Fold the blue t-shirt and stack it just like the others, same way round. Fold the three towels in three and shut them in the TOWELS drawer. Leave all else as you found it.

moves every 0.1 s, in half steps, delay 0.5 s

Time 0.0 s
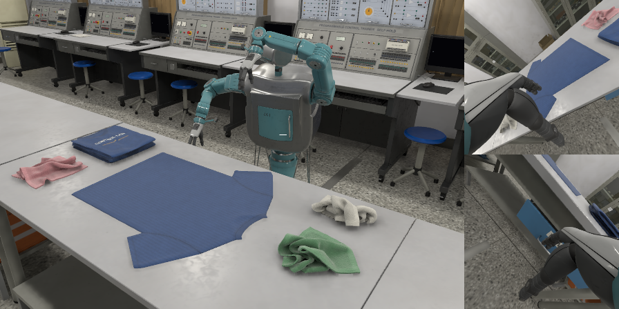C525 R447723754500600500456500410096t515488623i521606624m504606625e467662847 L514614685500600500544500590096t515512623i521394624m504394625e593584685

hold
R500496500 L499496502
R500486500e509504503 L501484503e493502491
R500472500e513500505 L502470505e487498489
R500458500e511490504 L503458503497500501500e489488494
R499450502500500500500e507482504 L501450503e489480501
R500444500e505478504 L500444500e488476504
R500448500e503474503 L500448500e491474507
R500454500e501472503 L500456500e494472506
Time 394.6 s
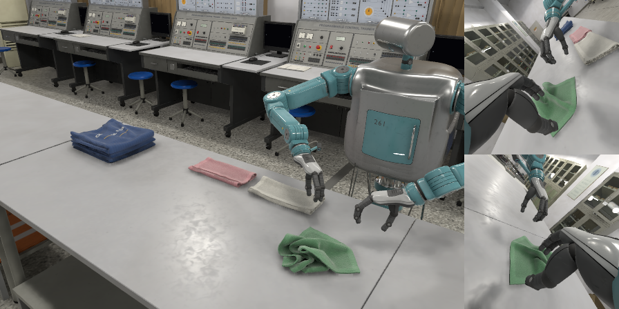C525 R565666529504595469513468406062t515508624i521585625m504585625e543623637 L599665489471596504594529485061t515491625i521415625m504415625e700618510

R496506488493524502500 L486508493497478508500
R495506490493524502500 L487508495497480508500
R497506490493522502500 L488508498500482506500e491478497
R499506491493520502500 L489508496500482506500e494494500
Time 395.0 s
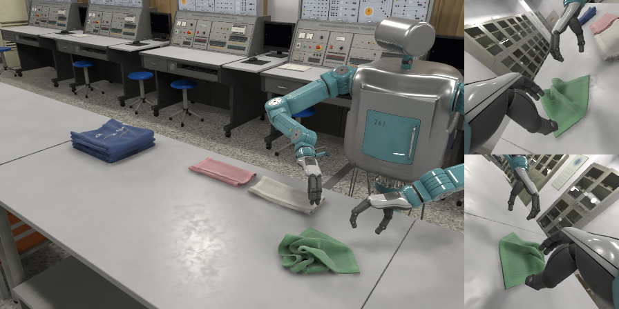C525 R565667526496593463494463407062t515508624i521585625m504585625e546631636 L596667488465594498594535502061t515491625i521415625m504415625e701618510

R499506491495520502500 L488506498500484506500e497518503
R499506491495518502500 L488504498500484506500e504542508
R499506491496518501500 L489506496498484506500
R498506493496516501500 L491506495498484506500
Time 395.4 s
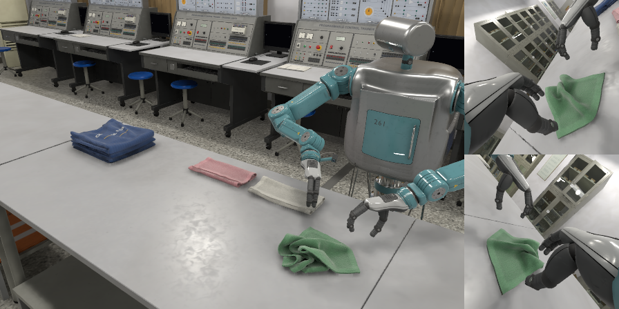C525 R564668524490591460481459411062t515508624i521585625m504585625e551638635 L593668486461592492591539513061t515491625i521415625m504415625e700613509

R498504493497516501500 L491506495498486506500
R498504493497514501500 L491504495499488504500
R500504494496514501500 L493504496499488504500
R498506495495514502500 L493506496499488504500
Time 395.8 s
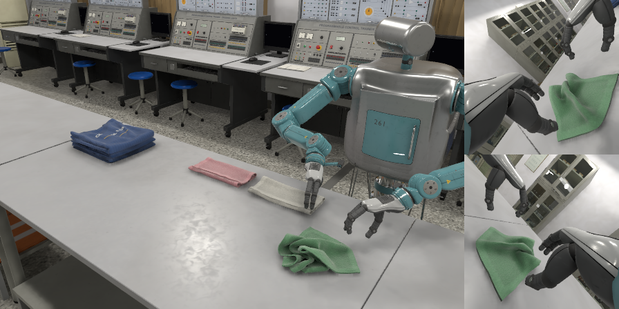C525 R563670522483590459469456416062t515508624i521585625m504585625e555643632 L590669486459590487587543523061t515491625i521415625m504415625e700620510

R500504494497512501500e510506489 L492506499499488504500
R498504493497512501500 L492504499499490504500
R500504494497512501500 L494504498499490504500
R499504496497510501500 L494504498499490504500
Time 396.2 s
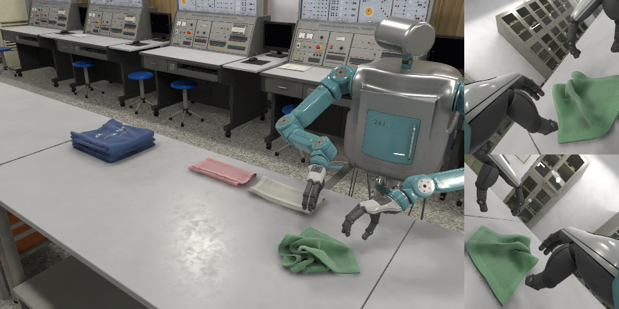C525 R562671521478588458459453422062t515508624i521585625m504585625e558646629 L589670484457589482582547532061t515491625i521415625m504415625e700628513

R499502496497508501500 L494504498499492504500
hold
hold
hold
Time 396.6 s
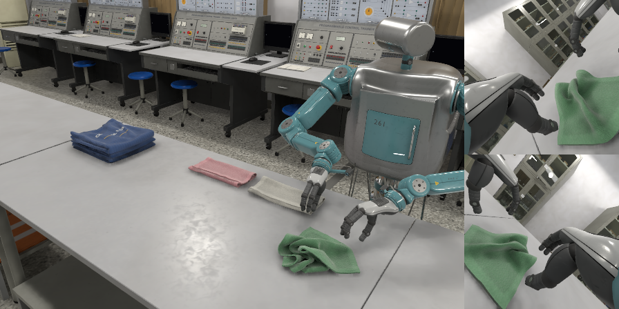C525 R562671519474587459454451426062t515508624i521585625m504585625e561648627 L587671484456587479579549538061t515491625i521415625m504415625e699634515

hold
hold
L499500502
hold
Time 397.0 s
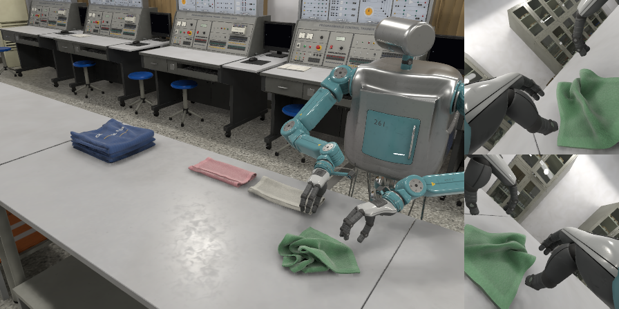C525 R562672519472587459451450428062t515508624i521585625m504585625e563649626 L586672484456587477577550540061t515491625i521415625m504415625e698636517

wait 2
R497502497 L493502496
R494506492498500499500 L488502492
R494508487497500501500 L485504488499502502500
R494510487 L484506486
R493514483497500501500 L478510484499502502500
R489518482495502502500 L474514483499502504500
R489522482 L475520481499502504500
R493524483497500503500 L477522481497502503500
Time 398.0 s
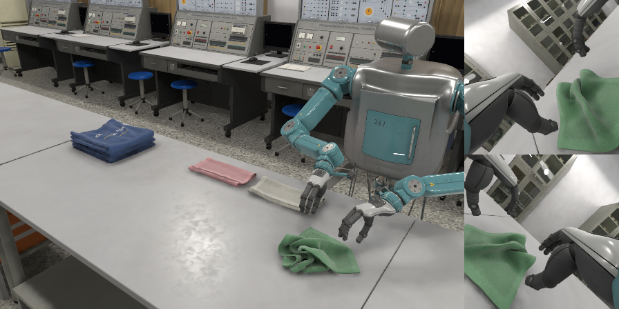C525 R561672518472586458451450429062t515508624i521585625m504585625e563649625 L585672483455586477577550540061t515491625i521415625m504415625e695636517

R494526487495500502500 L479524487497502503500
R493528489 L482528490499502504500
R495526490497500501500 L486530491499500504500
R496526492497500503500 L490528492499500504500
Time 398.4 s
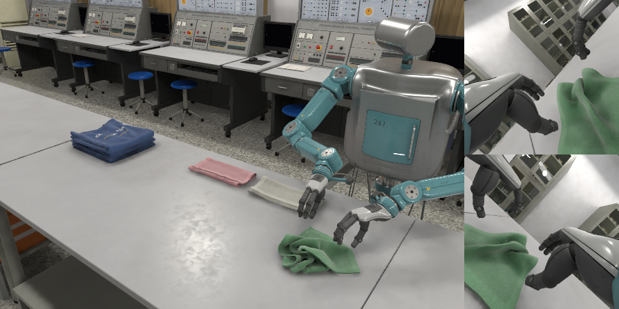C525 R559676514470585456452447430062t515508624i521585625m504585625e565650623 L580675479453585477576552538061t515491625i521415625m504415625e689636519

R497524497 L493528496499500504500
R499520497497500501500e503502499 L495524496
R501516498 L496520499
R498512499 L498516499497500501500
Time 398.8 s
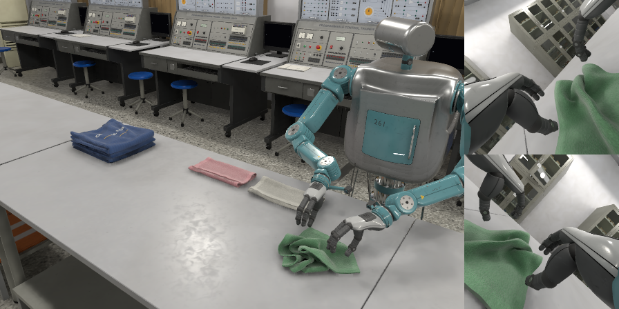C525 R558681511469583454452445431062t515508624i521585625m504585625e568652622 L576680476451584476576555536061t515491625i521415625m504415625e682636522

hold
R500502500
L500500500
hold
